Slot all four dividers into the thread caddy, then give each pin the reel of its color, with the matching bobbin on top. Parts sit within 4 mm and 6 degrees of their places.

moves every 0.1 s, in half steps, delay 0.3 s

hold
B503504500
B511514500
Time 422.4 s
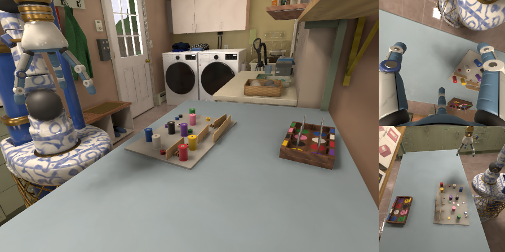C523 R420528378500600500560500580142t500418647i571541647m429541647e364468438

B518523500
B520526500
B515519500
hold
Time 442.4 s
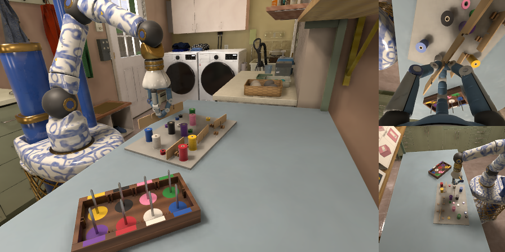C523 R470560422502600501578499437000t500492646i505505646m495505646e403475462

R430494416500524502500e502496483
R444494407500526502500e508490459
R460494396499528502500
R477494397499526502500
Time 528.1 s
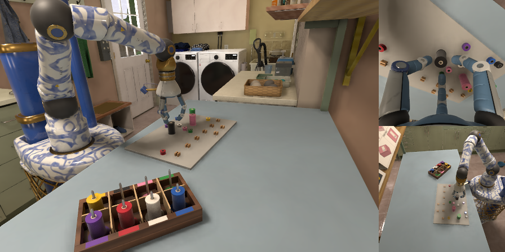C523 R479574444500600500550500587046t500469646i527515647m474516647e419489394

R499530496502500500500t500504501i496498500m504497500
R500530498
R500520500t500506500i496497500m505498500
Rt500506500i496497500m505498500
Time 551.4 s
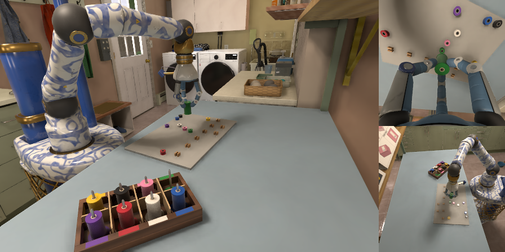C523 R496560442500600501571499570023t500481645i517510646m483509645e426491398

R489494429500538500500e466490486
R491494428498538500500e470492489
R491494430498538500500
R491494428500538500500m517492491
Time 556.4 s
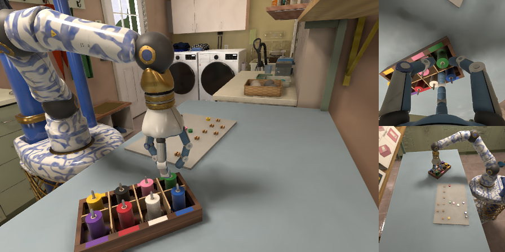C523 R484570356502600502583499444033t500475646i521512646m479512646e406496377

R494496534500464502500
R494500532500464502500
R494502532500464500500
R493502531500464500500
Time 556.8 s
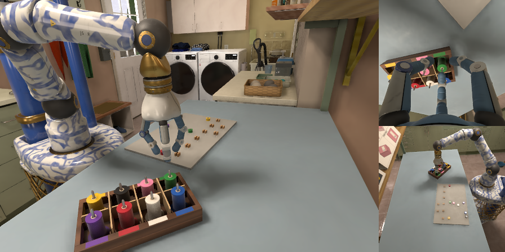C523 R483565364502600501594499467036t500474647i522513646m477513647e402493379

R493502531500464500500
R495502528500464500500e490502494
R495502528500464500500
R495504528500464500500
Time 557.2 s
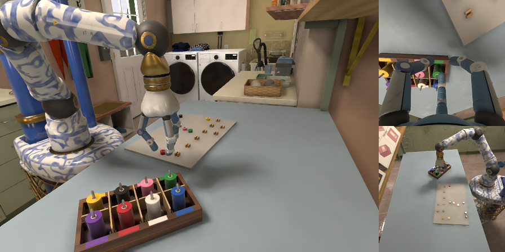C523 R481565371501600501600499493036t500474647i523513646m477513647e400491380

R495506528500464500500
R495506528500464500500
R495506528500464500500
R495506528500464500500
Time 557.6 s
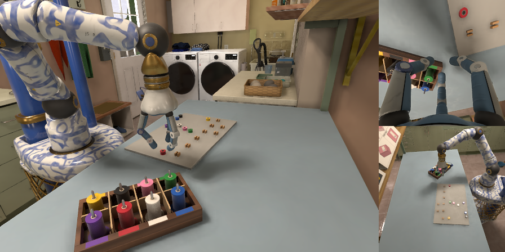C523 R480566377501600501598499521036t500474647i523513646m478513647e399491379

R494506526500464500500e498510490
R494506526500464500500e500510490
R495508528500464500500e500508492
R495508530500464500500e502506493
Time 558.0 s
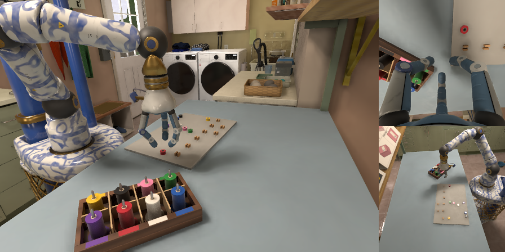C523 R479567383501600501589499546036t500474647i523513646m478513647e398491379

R495510530500464500500e502508493
R493510531500464500500e502508493
R494512532500464502500e504508493
R494516532500464500500e506510492
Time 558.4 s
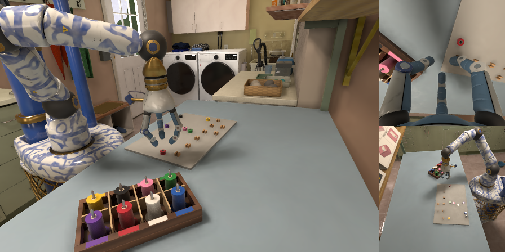C523 R478569388501600501575499566036t500474647i523513646m478513647e397493377

R492520535500464500500e506510492
R491526539500464500500e508512492
R493536539500466500500e514516490
R493542531500476500500e514516490
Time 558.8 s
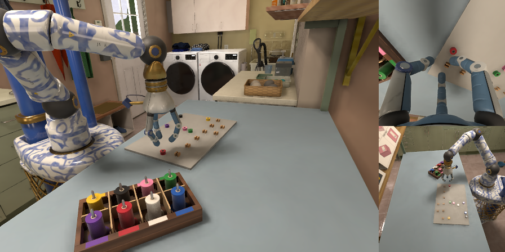C523 R476573396501600501551499586036t500474647i523513646m478513647e398495376

R494540518500486500500
R498526509
hold
hold
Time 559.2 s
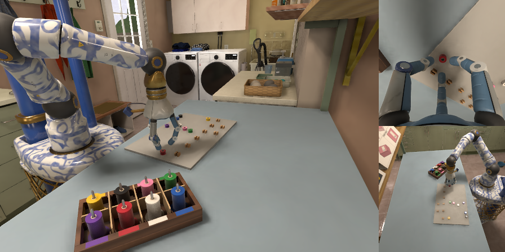C523 R475579403500600500533500594036t500474647i523513646m478513647e400498374

hold
R500512498t500506500i496498500m505497500
R499524496
R499522496t500506500i496498500
R500512498t500506500i496497500m505497500
